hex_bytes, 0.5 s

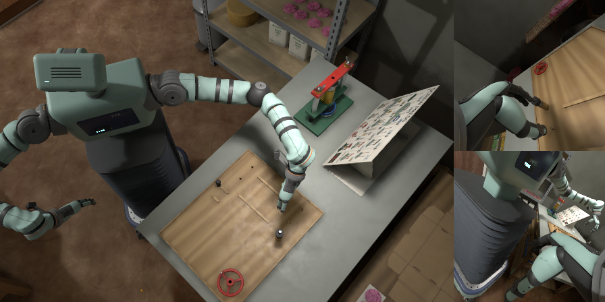R -607 1300 436, -8 96 26, 86 -7 51, 81, tips 13 -10 103, 18 89 104, 3 90 105. L 123 1269 445, 0 100 1, 35 -1 94, 49, tips 12 -8 104, 18 -70 105, 4 -70 105. Base. Camera 1447, -5 89 45, 100 6 0

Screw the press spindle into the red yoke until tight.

7FF7F980180080080000080080080080080080080080080073C3D2945802806732661800800800800800800800800800800800800
